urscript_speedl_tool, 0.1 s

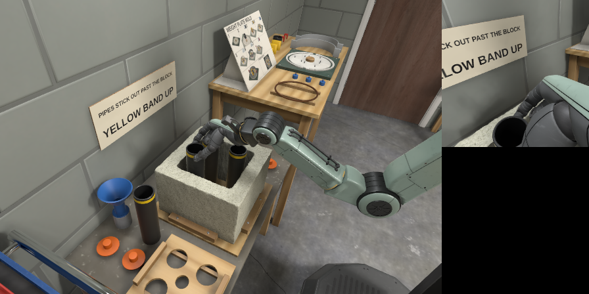R -44 550 674, -67 73 -12, -18 0 98, 33, tips 21 21 149, 20 92 150, 8 54 76, -13 52 67. Base. Camera 800, 3 62 78, 100 -6 0

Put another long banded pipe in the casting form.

speedl(in_tool([-0.050, -0.002, 0.048, 0.00, 0.00, 0.00]), a=5)
rq_move(215)
set_thumb([0.000, 0.000, 0.000])
set_index([0.000, 0.000, 0.000])
set_middle([0.000, 0.000, 0.000])
set_ring([0.000, 0.000, 0.000])
set_base([0.000, 0.000, 0.00])
